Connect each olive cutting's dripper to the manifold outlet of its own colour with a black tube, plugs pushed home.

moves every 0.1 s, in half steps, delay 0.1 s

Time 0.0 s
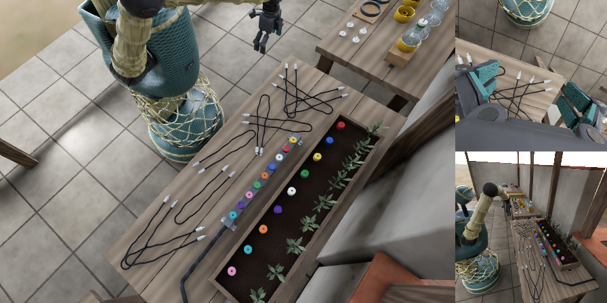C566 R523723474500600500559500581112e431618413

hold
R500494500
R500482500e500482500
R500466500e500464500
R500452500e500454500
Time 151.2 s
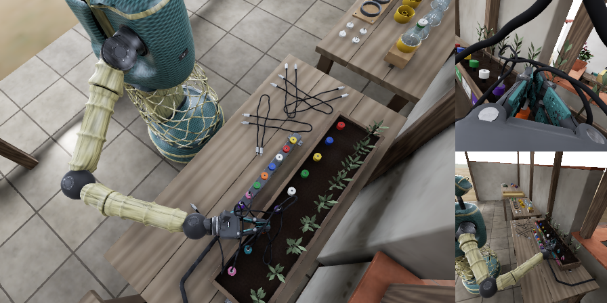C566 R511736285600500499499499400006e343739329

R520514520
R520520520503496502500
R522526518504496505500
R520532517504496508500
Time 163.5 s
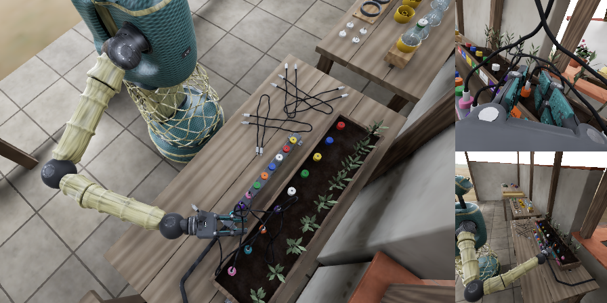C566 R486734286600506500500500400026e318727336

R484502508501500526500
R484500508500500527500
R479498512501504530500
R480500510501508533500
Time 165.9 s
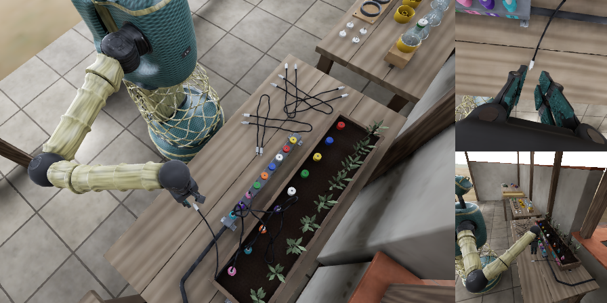C566 R446738311500600499421500439026e330710329

R497498505500502500500
hold
hold
hold
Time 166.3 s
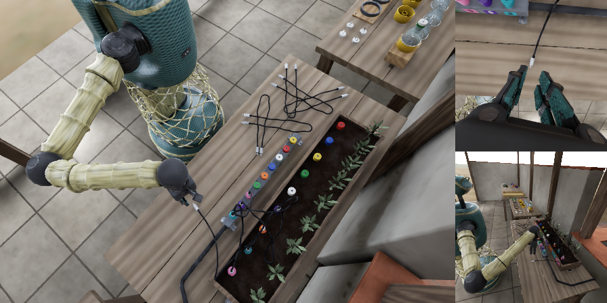C566 R445738312500600499420500440026e329710330

R504502498
R507506493
R511516488
R513528485
R514544483502500501500
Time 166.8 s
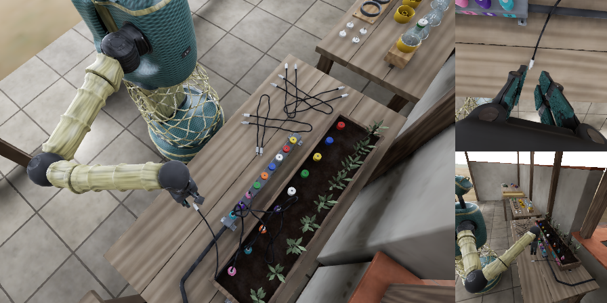C566 R446740310500600499420500440026e331711329

R513556485
R511568488
R507576490
R503574495e496518502
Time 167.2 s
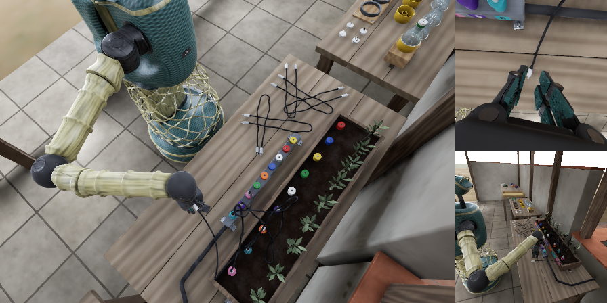C566 R449754306500600501420500440026e332714329

R503568500e493516503
R500554503e492516504
R500540503e496508502
R500526503e496506502
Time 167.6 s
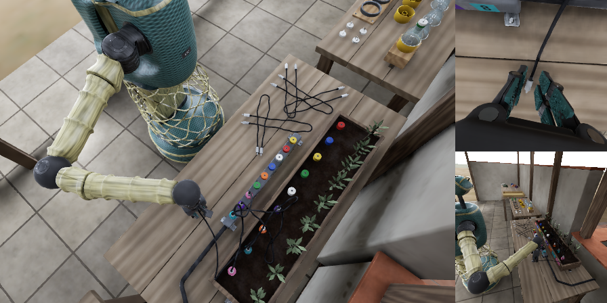C566 R449767306500600500420500440026e332717329

R500512500e500504500
R499506502
hold
R502502501
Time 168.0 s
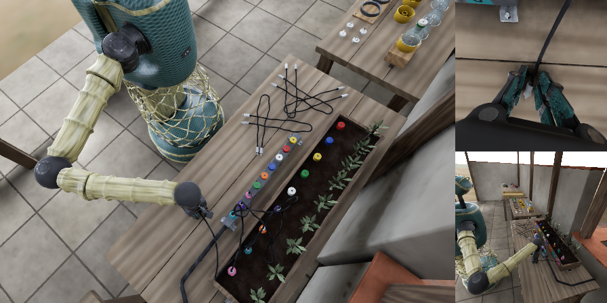C566 R449770306500600500420500440026e331717329

hold
hold
R502502501500500500474
hold
R500502500
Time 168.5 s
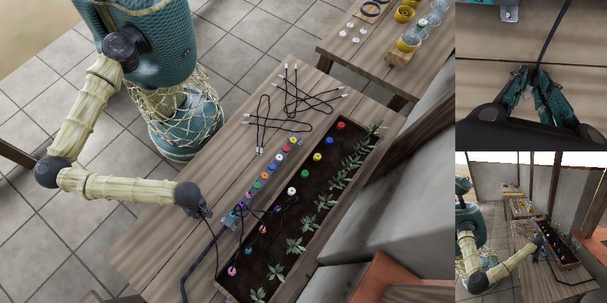C566 R449770306500600500420500440012e331717329

hold
hold
hold
R502488501
R502474504
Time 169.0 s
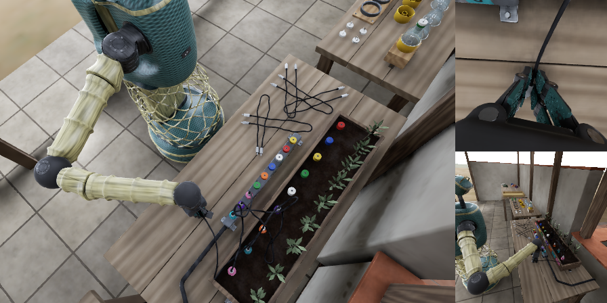C566 R449770306500600500420500440011e331717329

R507450510
R517432517
R538420537495496497500
R556420552489492492500
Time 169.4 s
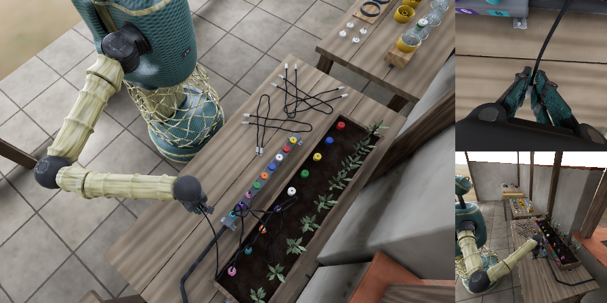C566 R454757310501600499421500439011e335714328

R565432561478488482500e523498492
R564448558470488473500e510502497
R562462551464488467500
R561470546464488464500
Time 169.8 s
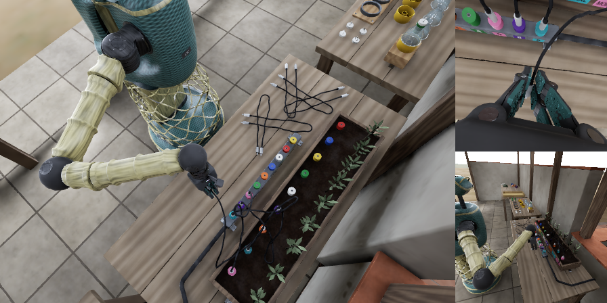C566 R467744322519596479426500433011e338714327

R559476545464488464500
R556478542465490463500
R554480538464490462500
R553482536465492460500e499518502
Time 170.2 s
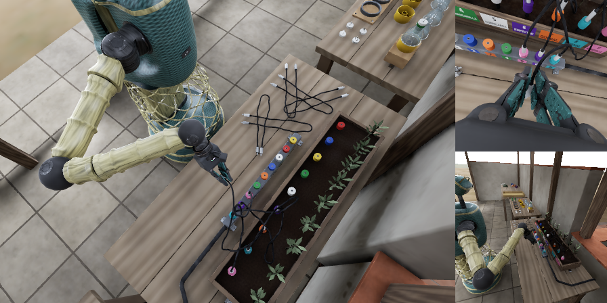C566 R479739331545578457431500427011e338714327

R553484536465492460500e504524501
R554486534465492460500e513530499
R556488532465494460500
R555492530466496458500
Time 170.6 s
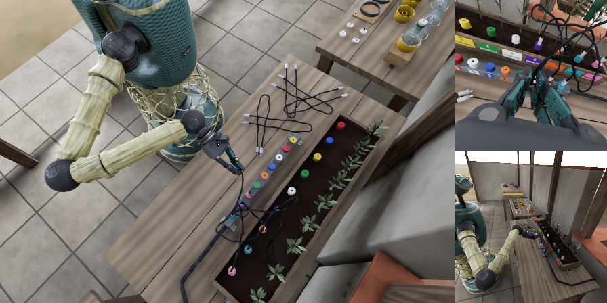C566 R491736338566549443435500424011e342721326

R559494528464496457500
R561498524465498460500
R566512515473500469500
R568526505482500480500e566558501
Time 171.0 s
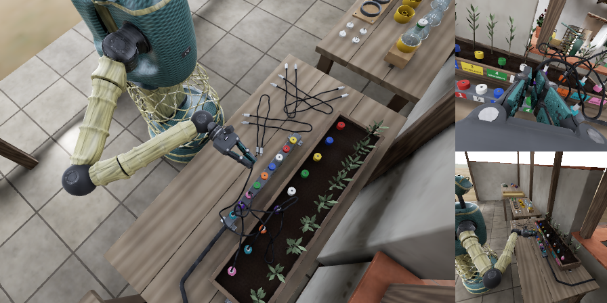C566 R504736343576515437436501423011e353731325

R555534495e548546502
R538534488498500496500
R524526487
R513520489
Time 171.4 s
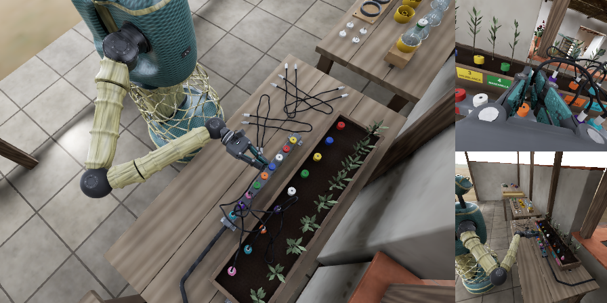C566 R514742341577509436436501423011e361739326

R506512495499500502500
hold
R502502501
hold
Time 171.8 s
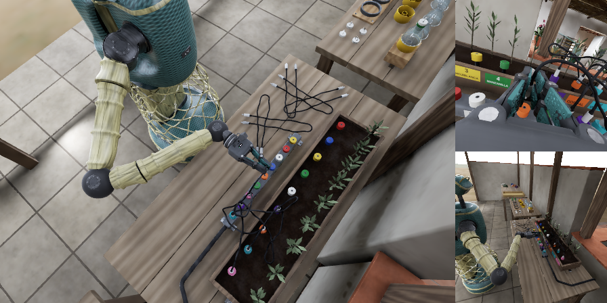C566 R514744340577509436436500423011e361739326

hold
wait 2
R500504497
R498508496
R498516496
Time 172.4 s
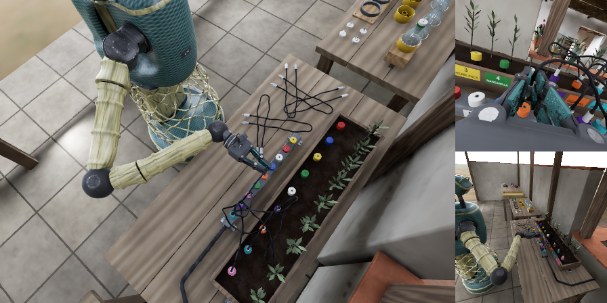C566 R514745339577509436436500423011e361739326

R500522497
R498522499
R500518500
R500516500
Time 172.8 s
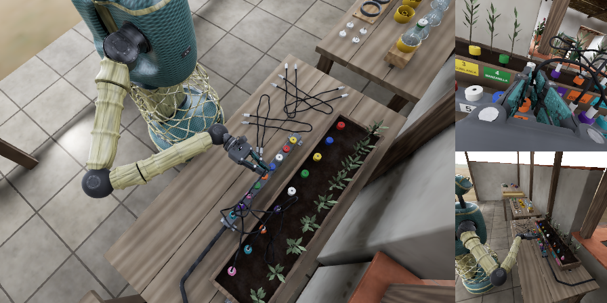C566 R514750339577509436436500423011e360741327

R502514501
R500512500
R500514500502500501500
R500516500
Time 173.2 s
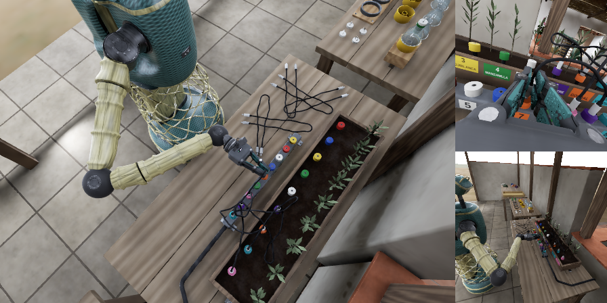C566 R514752339577508436436501423011e360741327

hold
R503514500
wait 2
R503524500505500506500
R503534500507500507500
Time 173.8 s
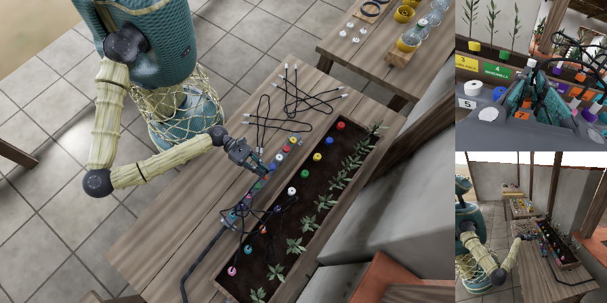C566 R514752339577509436436500423011e360742327

R504540498506500509500
R504538498506498509500
hold
R503534500
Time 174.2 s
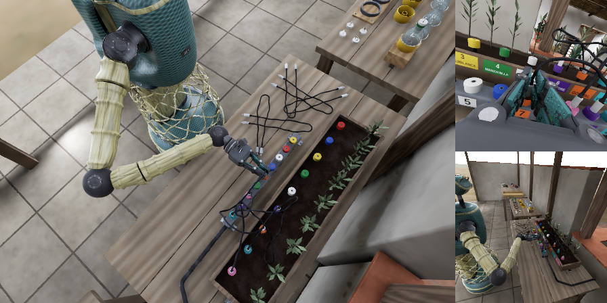C566 R514753339577510437436500423011e360741327

R503526500504500505500
R500516500502500501500
R500506500500500500500
R499496502498500499500e496508502
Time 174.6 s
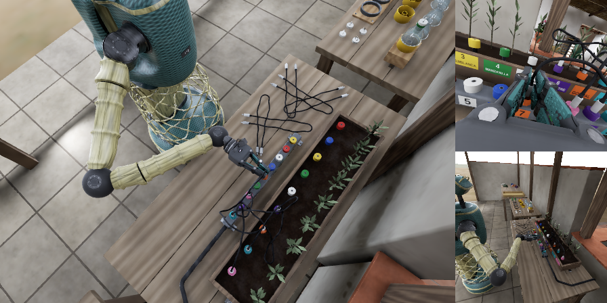C566 R514754339577510436436500423011e360742327

Re499506502
hold
hold
R500494503498500499515
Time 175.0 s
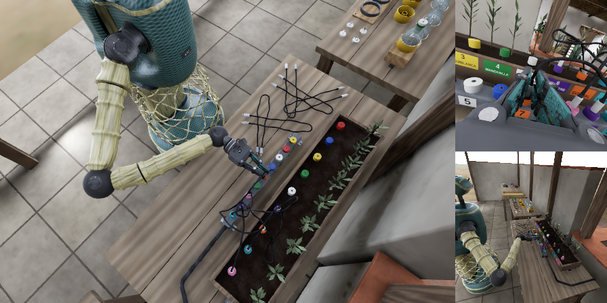C566 R514754339577509436436500423011e360742327

hold
R499496502
hold
R499502502
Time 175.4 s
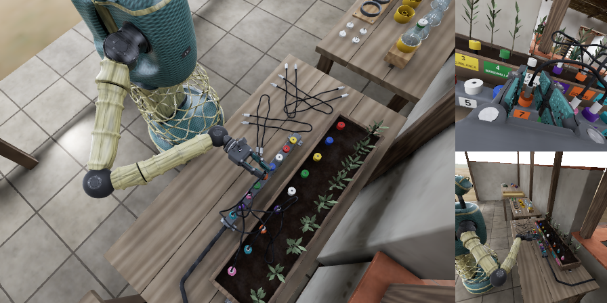C566 R514753339577509436436500423026e360742327

R494500505
R486498512
R471498526
R456496540502500501500
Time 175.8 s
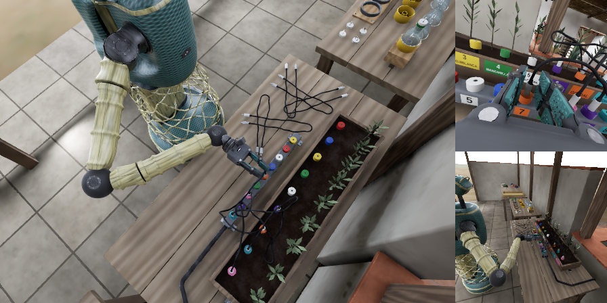C566 R512753341577509436436500423026e357742327

R440480560503500502500
R435466574507500507500e474484501
R452466567518500523500e496474495
R476472551529498535500e521460488
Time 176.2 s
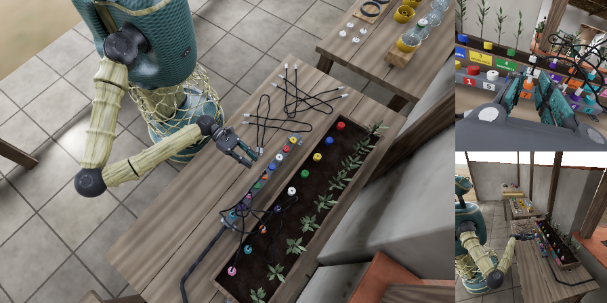C566 R499748354576515437436501423026e353738327

R491478543532496541500e532456483
R494482540533494543500e538460485
R494482540535490544500
R495484541533490543500
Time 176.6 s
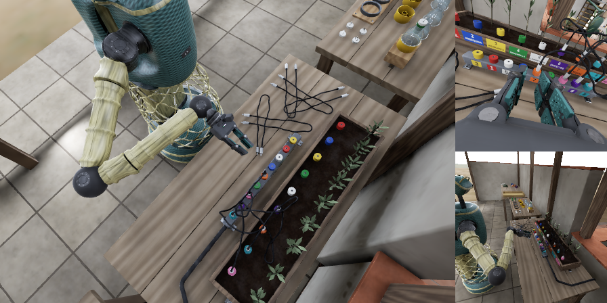C566 R496744363568551448439500421026e360728324

R499484543532488545500
R500488544531486547500e565474492
R499488546529486545500
R499488549529486545500
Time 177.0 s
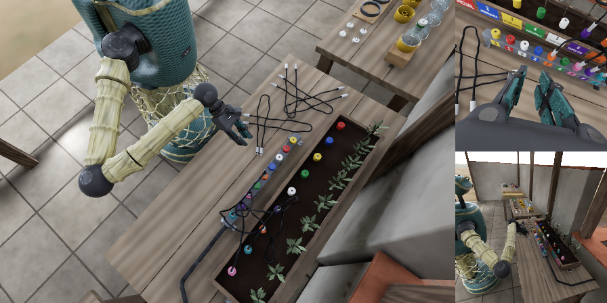C566 R495741372550580468446500416026e373722322

R500488552526484546500
R502488556523482546500e586470503
R503490564522480545500e585448505
R505490572520480544500e586428507
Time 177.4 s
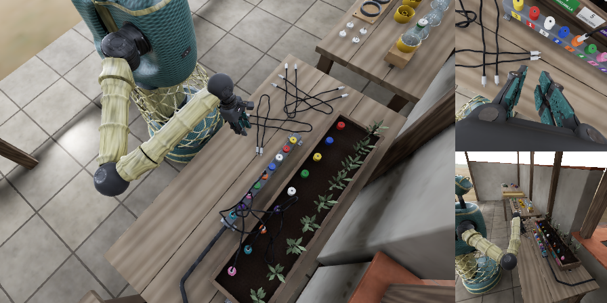C566 R495739383523597489457500409026e390715322

R506492578514478535500
R508496577510478524500
R508500567505482513500e546422511
R507500552502486504500
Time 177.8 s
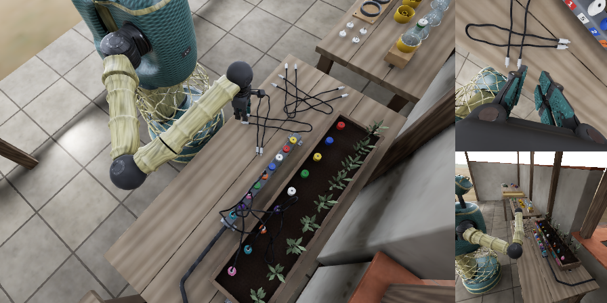C566 R496738400501600500472500404026e405703325

R503494537500492500500
R504498522500496500500
R504498508
hold
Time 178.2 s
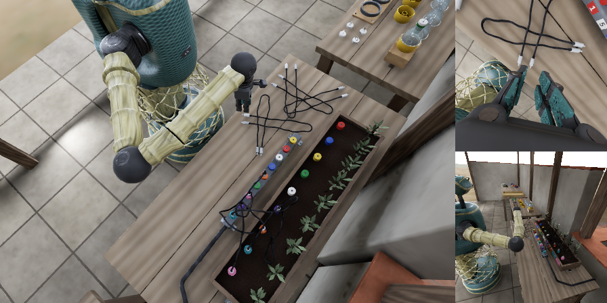C566 R497738406500600500478500403026e409697326

hold
hold
R500500500
hold
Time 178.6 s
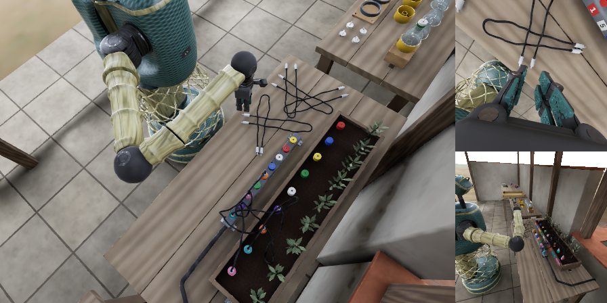C566 R497737406500600500478500403026e409697326

hold
R504504501
R510510497500498500500
R513518495
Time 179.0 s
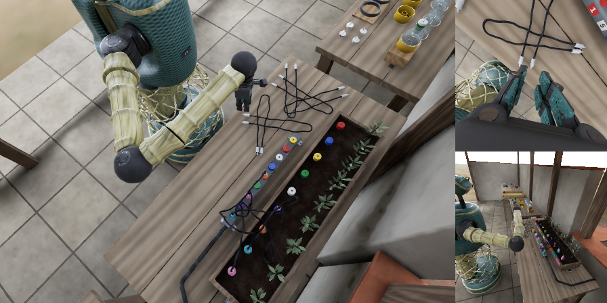C566 R497738406500600500478500403026e409698326

R517528493
R520542492
R519556494e506530499
R515570496e507544500
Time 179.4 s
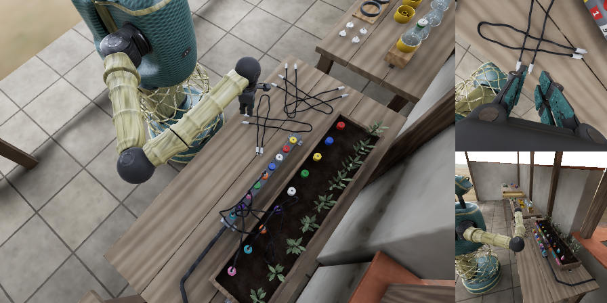C566 R501745405500600500478500402026e411702327

R512576497
R506574499
R502570501
R500554500501500498500
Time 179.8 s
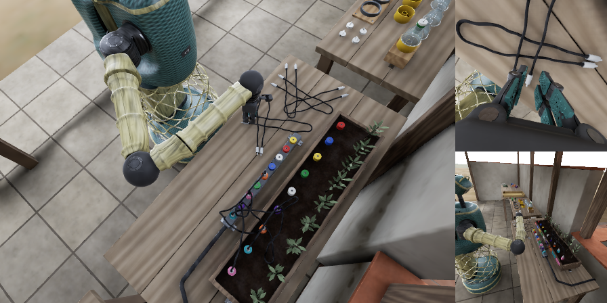C566 R503762404500600500478500402026e411710327

R500542500e497524500
R500526500e499522502
R499514502e500512500
R500504503
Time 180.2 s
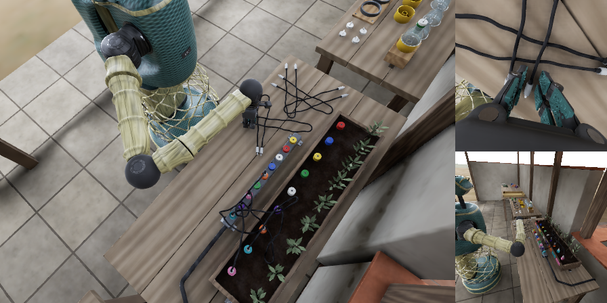C566 R503770404500600501478501402026e411714327

R499504502
hold
hold
hold
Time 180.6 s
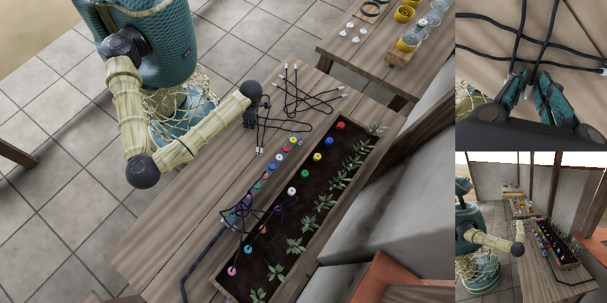C566 R503770404501600500478501402026e411714327

R500502500500500500474
hold
hold
R502500501
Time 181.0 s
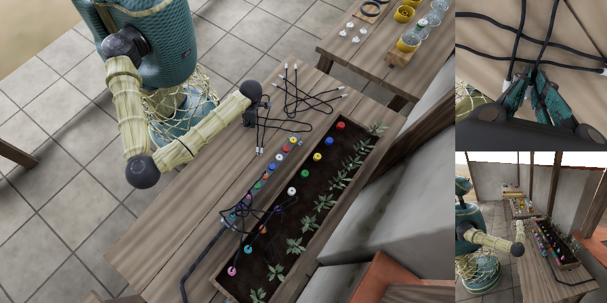C566 R503770404500600500478500402011e411714327

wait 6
R500502500
hold
hold
R505492496
R511482488
